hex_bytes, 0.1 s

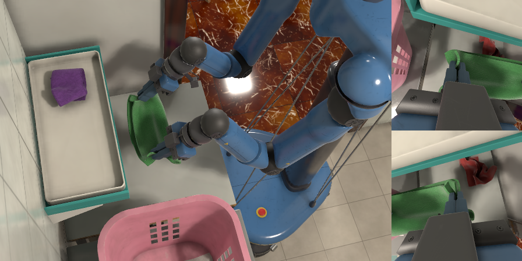R -67 1375 790, -62 75 -23, -24 10 97, 5. L -20 1375 602, -66 74 -8, -23 -10 97, 8. Base. Camera 2514, 6 90 44, 100 -6 0

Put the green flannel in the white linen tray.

8FB7B678880084F806FF29057EC7807FE8677FCFFF800800800
